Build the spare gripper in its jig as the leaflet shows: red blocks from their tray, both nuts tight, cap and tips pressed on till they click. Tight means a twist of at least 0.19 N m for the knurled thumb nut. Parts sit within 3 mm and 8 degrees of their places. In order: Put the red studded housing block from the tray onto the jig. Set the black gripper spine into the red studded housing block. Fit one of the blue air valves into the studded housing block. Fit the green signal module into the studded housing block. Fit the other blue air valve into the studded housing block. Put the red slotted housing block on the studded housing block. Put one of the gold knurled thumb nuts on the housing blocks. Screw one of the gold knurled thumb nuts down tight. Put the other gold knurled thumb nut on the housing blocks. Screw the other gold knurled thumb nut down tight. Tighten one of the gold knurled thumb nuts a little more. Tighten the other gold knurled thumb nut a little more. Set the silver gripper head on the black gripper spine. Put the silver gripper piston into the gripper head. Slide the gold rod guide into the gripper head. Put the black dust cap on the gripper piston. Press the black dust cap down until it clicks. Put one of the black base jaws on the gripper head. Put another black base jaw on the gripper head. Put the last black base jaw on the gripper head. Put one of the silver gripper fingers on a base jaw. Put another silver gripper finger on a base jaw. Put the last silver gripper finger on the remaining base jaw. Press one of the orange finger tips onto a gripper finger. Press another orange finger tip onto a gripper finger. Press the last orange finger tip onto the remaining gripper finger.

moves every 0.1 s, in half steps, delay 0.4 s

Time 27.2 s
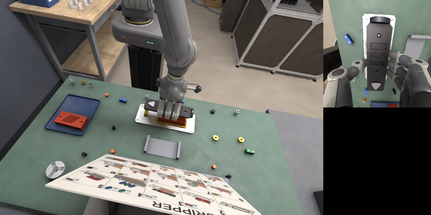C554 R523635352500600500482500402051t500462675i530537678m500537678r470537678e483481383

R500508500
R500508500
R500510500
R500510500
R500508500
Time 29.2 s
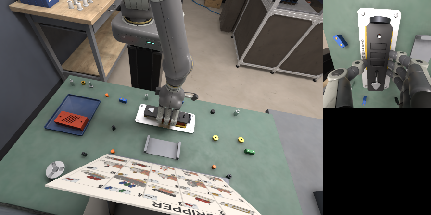C554 R523645352500600499482499402051t500462675i530537678m500537678r470537678e488487376

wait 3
Rt500519495i500492498r500492498
Rt500515498i500496500m500490499r500495500
Rt500499505i500516505m500505503r500517505
Rt500472507i500556498m500528505r500556498
Rt500452503i500575486m500548501r500575485
Rt500450497i500563480m500542498r500562480
Ri500538479r500539479
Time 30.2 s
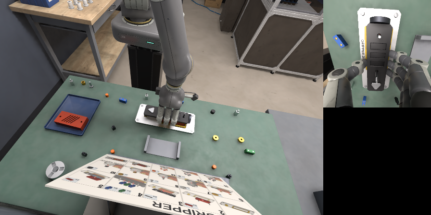C554 R523645352500600499482499402055t500462678i530545681m500540680r470545681e488487376

Rt500483494i500518487m500512496
hold
Rt500496498m500503499r500504497
R499494502t500507499i500501499m500491500
R499486502t500511499m500488500
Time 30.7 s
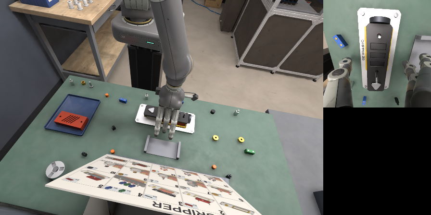C554 R523645352500600499482499402152t500411678i530620660m500586679r470621660e488487376

R499474502t500511499m500489499
R500462500t500509499m500490499
R506454499501494498500t500508500m500489500
R512452501501484498500t500507500m500488500
R520458500500474500500t500507500m500488500
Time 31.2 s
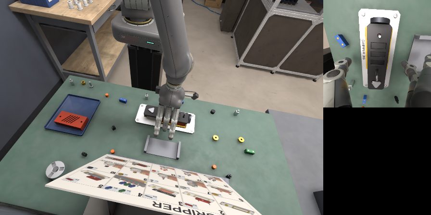C554 R523641352500600499482499402133t500420676i530625657m500576678r470625657e486485378

R530466503502462501500t500507500m500488500
R541482506502446501500t500508500m500488500
R546500509500434500500t500508500m500488500
R546514515500424500500t500509500m500488500
R545524519500416500500t500509500m500488500e508530463
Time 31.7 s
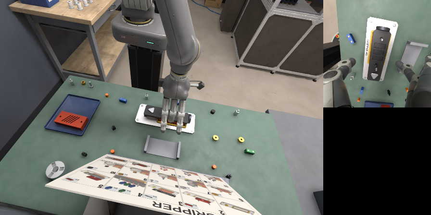C554 R527631352500600499502499400108t500429676i530625657m500561678r470625657e482480385

R539528527501412498500t500510500m500488500
R530528533501412498500t500510500m500489500
R521528541500414500500t500510500m500495500
R513528550500414500500t500509500m500495500
R503528550500418500500t500511500
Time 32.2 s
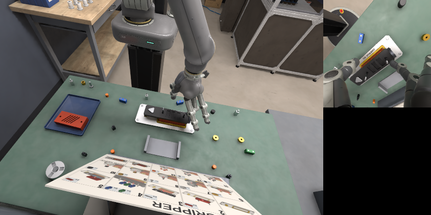C554 R540635358501600500575500434076t500442676i530625657m500541678r470625657e484486377

R495526549498422499500t500512500e511512488
R492520547498434499500t500512500m500499500
R493516540500448500500t500503499i500499501m500494499
R493512530500462500500t500508498i500494505m500484496r500496503
R494508521500474500500t500503499i500499500m500497499r500499500
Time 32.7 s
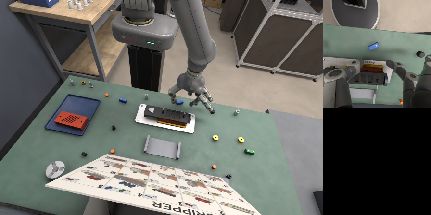C554 R542643371500600500600500508056t500456676i530625657m500535678r470625657e488491372

R496504512500486500500t500503500i500501499m500505501r500501499
R498502506
hold
R498500499500500500500
hold
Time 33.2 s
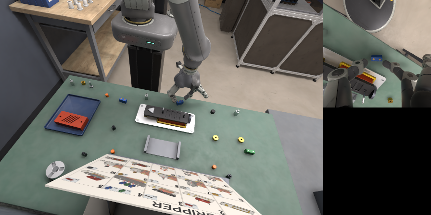C554 R541645377501600500594500534043t500463675i530622659m500529677r470623658e490491372

R500500500m500501500
hold
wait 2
R500506497
R500512497500502500500
R500520497502504501500
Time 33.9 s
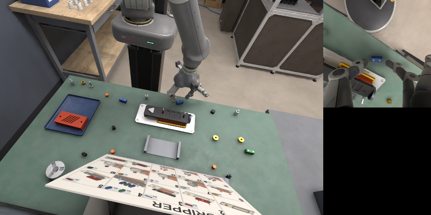C554 R541645377500600500594500535048t500463676i530625657m500535678r470625657e490491372

R501524498
R500522500
R500514500
R500506500
hold
hold
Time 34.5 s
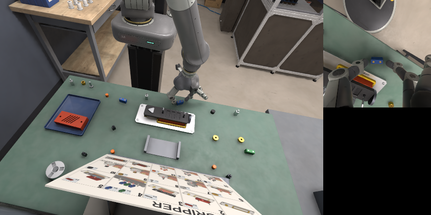C554 R541651377500600501594500533048t500463676i530624657m500535678r470625657e493495369

hold
Rt500508500m500492500
Rt500501500m500498500
Rt500506499i500496503m500490498r500496503
Rt500504500i500501500m500495500r500500499
Ri500501499r500501499
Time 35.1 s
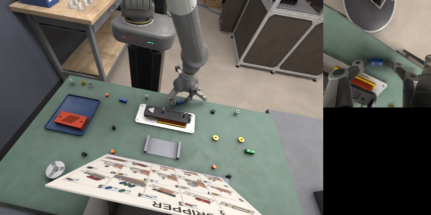C554 R541652377500600501594500533046t500464676i530624657m500534678r470625657e494496368

Rt500504501m500497501
Rt500503499i500500501m500495498r500500501
Rt500508497i500494505m500486495r500494505
Rt500514495i500493506m500478491r500493506
Ri500489509m500479492r500493506
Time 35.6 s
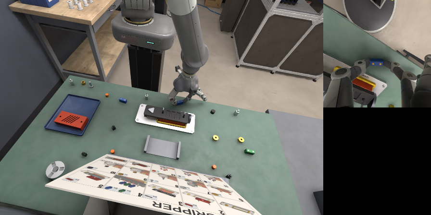C554 R541651377500600501594500533033t500470676i530624657m500526678r470625656e494496368

R500494500t500514496i500493505m500478493r500492506
R500486500i500495503r500492506
R498476499i500498501r500492506
R498466496500496500500i500501499r500492505
R497458490500488500500r500492505
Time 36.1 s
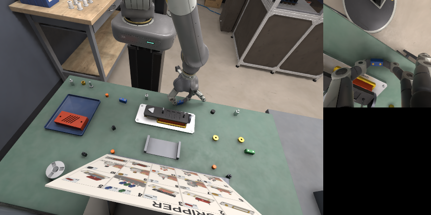C554 R541651377500600501594500533030t500471675i530609669m500524677r470615665e494495369

R496456482500478500500
R493460472500468500500i500504497r500493504
R492466461500458500500
R490474450500446500500
R489484442499436502500r500497501
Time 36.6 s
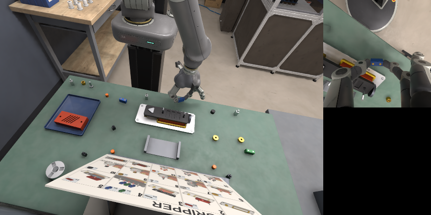C554 R540641374500600500591500542030t500471675i530603673m500524677r470605672e487489374

R488492440499432502500e459522481
R488496443502436501500r500497501
R489496449500444500500r500496501
R491496458499454502500
R495498471499464502500
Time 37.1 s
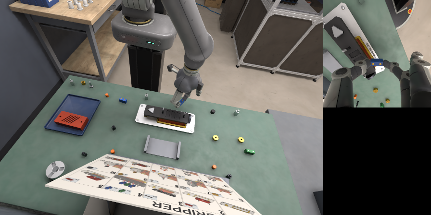C554 R538635361500600500557500582030t500471675i530602674m500524677r470598675e475491373

R497498480498476499500
R497498488498488499500
hold
hold
R500500500
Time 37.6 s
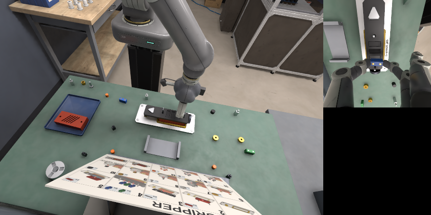C554 R535634350499600500520500598030t500471675i530601674m500524677r470594676e469495370

hold
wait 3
R500502500500498500500
R500506500503498500500
R500510500
R498510499502500497500
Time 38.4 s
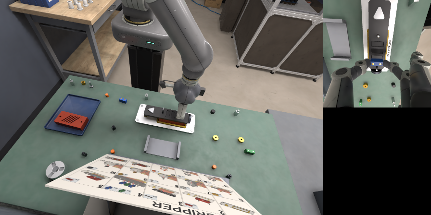C554 R535634350500600499518501598030t500471675i530601674m500524677r470594676e469495370

R498510499
R497510500501500498500
R500510500
R500510500
R500510500
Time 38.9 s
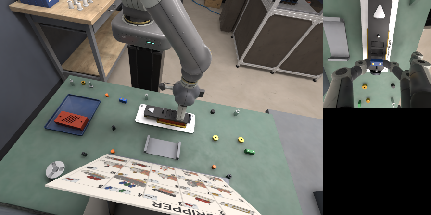C554 R535637350501600501518498598030t500471675i530601674m500524677r470594676e468497368

R500508500
R500508500
R499510502
R499508502
hold
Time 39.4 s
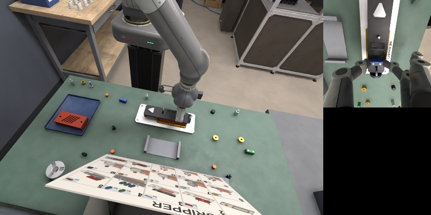C554 R535640350501600502518498598030t500471675i530601674m500524677r470594676e469499367

R500500500
hold
hold
hold
hold
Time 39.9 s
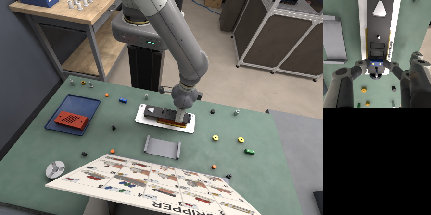C554 R535641350501600502518498598030t500471675i530601674m500524677r470594676e469499366

hold
Rt500508498i500504498m500488496
R500498500t500501500i500501500m500499500
Rt500499500m500501500
R499498502t500497500m500502500
R497492500t500496500m500503500
R498482499t500496500m500503500
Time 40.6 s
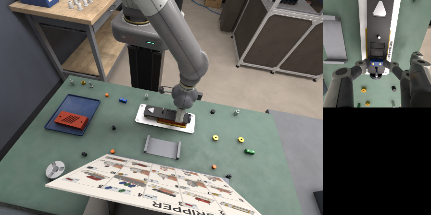C554 R535641350501600502518498598031t500471675i530603674m500525677r470594676e469499366

R490474500502506501500i500507496m500505500r500507497
R477468500502514501500i500513492r500515492
R463460499500524500500i500517488m500503500r500521488
R446454499500532500500i500511492r500519488
R430450500500544500500i500513490m500501500r500516489
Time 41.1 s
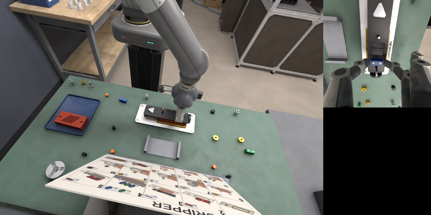C554 R534638350501600502518498598039t500466676i530600675m500529678r470594676e468497368

R416450499500554500500i500509492
R401452498502562501500i500508493r500506495
R391456498502566501500
R388458498500568503500e466460587
R387458497500570503500e478464586
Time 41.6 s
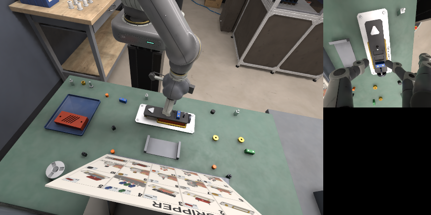C554 R518624350502600501553498585044t500465676i530621661m500533678r470622659e457484384

R388458498502570501500
R388458498502570501500
R397462500500564503500
R408466498502556504500
R427472497503546502500
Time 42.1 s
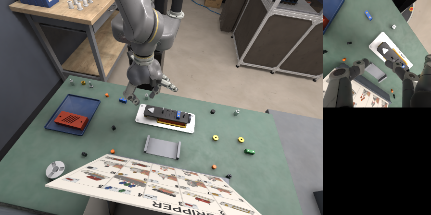C554 R487612349501600500594499535044t500465676i530624657m500533678r470624657e450473409

R441478498502538501500
R456484499500526503500
R472490501500516503500
R487494500500508500500
R496498499500502500500
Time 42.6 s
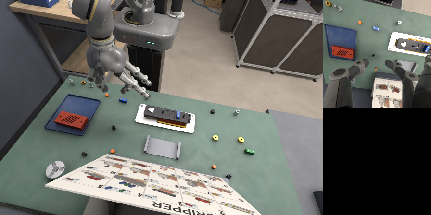C554 R465604349501600501599499488044t500465676i530624657m500533678r470624657e453468421

hold
hold
hold
R500500500 B500500496
B500500489
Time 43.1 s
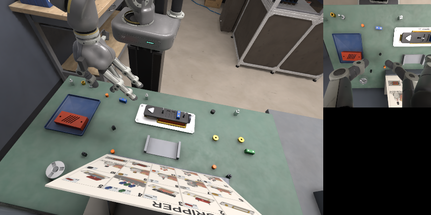C554 R460602349500600501597500477044t500465676i530624657m500533678r470624657e454468423

B500500480
B500500473
B500500465
B500500458
R497500500 B500500452
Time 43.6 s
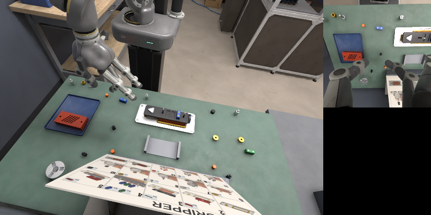C554 R458602350500600501597500475044t500465676i530624657m500533678r470624657e453468424

B500500446
B500500440
R500500500500502500500 B500500434
B500500430
B500500426
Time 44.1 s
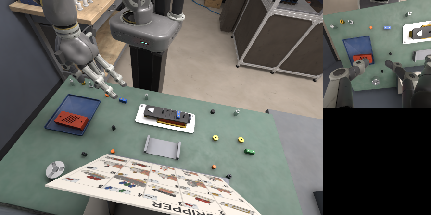C554 R441602355500600501592500460044t500465676i530624657m500533678r470624657e448468430

R499500502 B500500423
B500500421
B500500419
B500500418
B500500418
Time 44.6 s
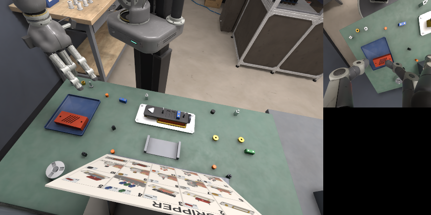C554 R416602371500600501578500437044t500465676i530624657m500533678r470624657e442468441

B500500418
B500500420
B500500422
B500500425
B500500429
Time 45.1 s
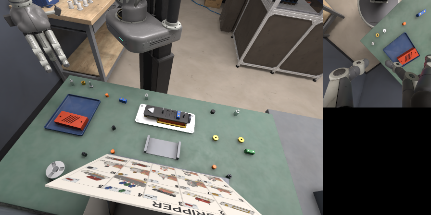C554 R393602397501600500554500416044t500465676i530624657m500533678r470624657e439468456

B500500434
B500500438
B500500444
R501500498 B500500450
B500500457
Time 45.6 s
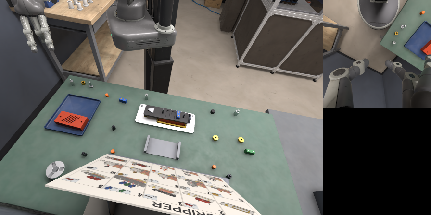C554 R379602428501600500526500403044t500465676i530624657m500533678r470624657e441468469

B500500463
B500500471
B500500479
B500500487
R500498497500498500500 B499500494
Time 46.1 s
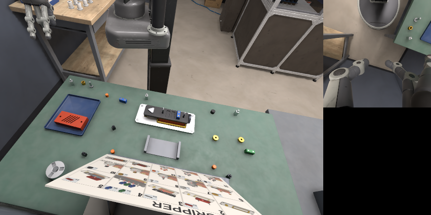C554 R376602448501600500508500400044t500465676i530624657m500533678r470624657e444468477

B494500499
B483500500
B470500500
B458500500
B449500500
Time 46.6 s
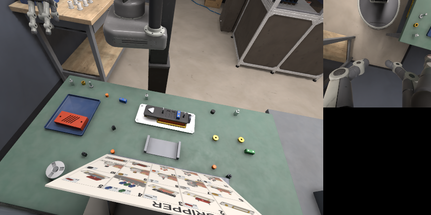C554 R376602453501600500504500400044t500465676i530624657m500533678r470624657e446468479

B443500500
B439500500
B438500500
B441500500
B446500500
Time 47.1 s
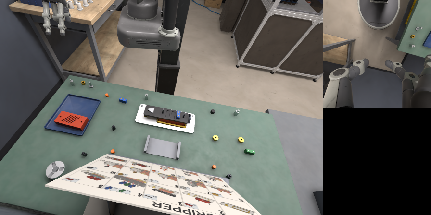C554 R400602454501600500504500400044t500465676i530624657m500533678r470624657e469468480

B454500500
B465500500
R497502500 B477500500
B489500500
B498500504
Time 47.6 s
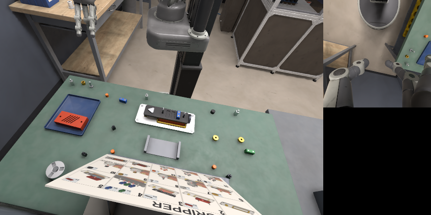C554 R429602455501600500504500400044t500465676i530624657m500533678r470624657e500468481

B501500512
B501500522
B500500531
R501500498 B500500539
R500500497 B500500547
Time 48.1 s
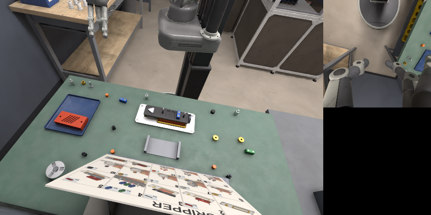C554 R437602454501600500505500400044t500465676i530624657m500533678r470624657e506468480

B500500555
B500500562
B500500567
B500500572
B500500575
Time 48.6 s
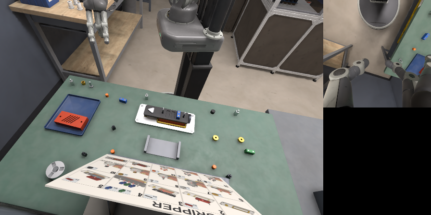C554 R439602438501600500519500402044t500465676i530624657m500533678r470624657e503468473

B500500578
R501500498 B500500580
B500500580
B500500579
B500500578
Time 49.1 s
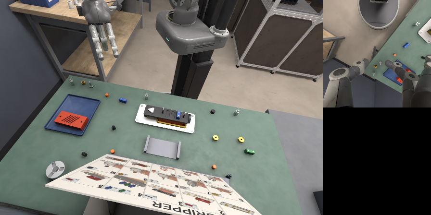C554 R448602410501600500545500410044t500465676i530624657m500533678r470624657e501468460

B500500576
B500500572
B500500567
R499500502 B500500561
B500500554
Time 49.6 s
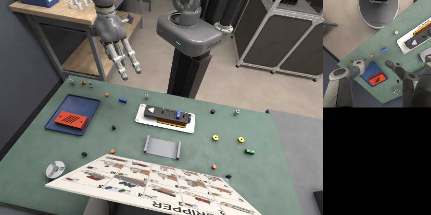C554 R470602379500600501571500430044t500465676i530624657m500533678r470624657e502468446

B500500547
B500500539
B500500530
R499500502 B500500521
B500500512
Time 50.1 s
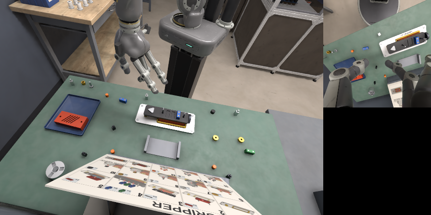C554 R490602364500600501585500448044t500465676i530624657m500533678r470624657e506468436

R497500500
hold
hold
hold
R511504496t500498500m500502500
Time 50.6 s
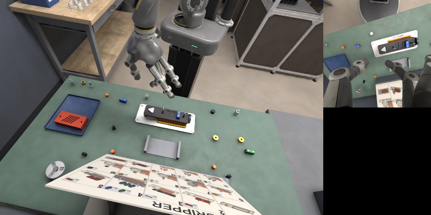C554 R496602361500600501589500454044t500465676i530624657m500533678r470624657e508468433

R524508491500498500500
R542516484t500498500
R560522478500496500500
R580528468500494500500
R593534463500494500500
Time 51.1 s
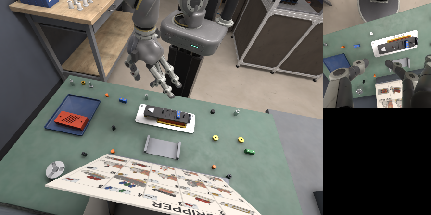C554 R498603360500600501589500454046t500464676i530624657m500534678r470624657e507468432

R603536460500494500500e484524432
R606536460498492499500e488528426
R606538460498492499500e505530421
R607538458498492499500e517532418
R610538458498492499500e525534414
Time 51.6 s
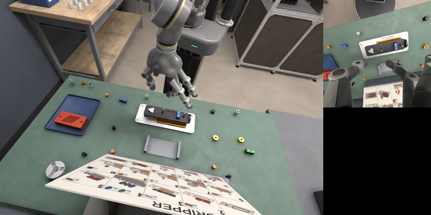C554 R521611351500600501591501458048t500463676i530624657m500535678r470624657e504472418

R611538456497492500500e533538410
R614540456497492500500e543544410
R618542454498492499500
R616542453498492499500
R614540456498494499500
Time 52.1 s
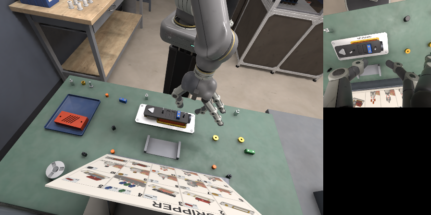C554 R547621340500600501593501464048t500463676i530624657m500535678r470624657e509482393

R614540456497494498500
R615540454497492498500
R611538456498492499500
R604536459497492500500e569562455
R589532462496494499500
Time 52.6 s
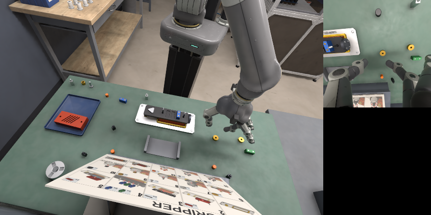C554 R579633327499600502596501471048t500463676i530624657m500535678r470624657e527497371

R573526470497494498500
R553516477
R535510484
R517506490498498499500
R505502496
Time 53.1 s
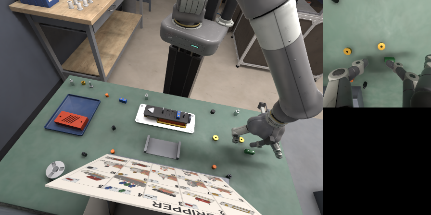C554 R607643316499600501597501477048t500463676i530624657m500535678r470624657e545514359

hold
hold
hold
hold
hold
